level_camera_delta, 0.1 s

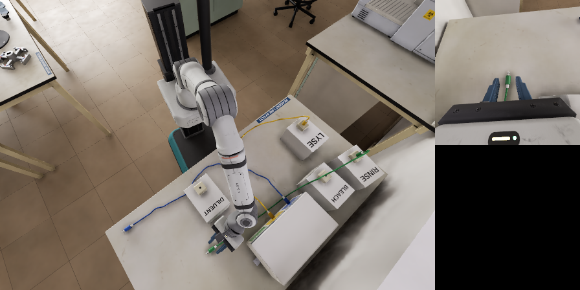R -11 851 -38, -48 75 -46, -67 3 74, 35. Base. Camera 927, 0 91 42, 100 0 0

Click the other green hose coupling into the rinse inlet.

R496517497501501501500
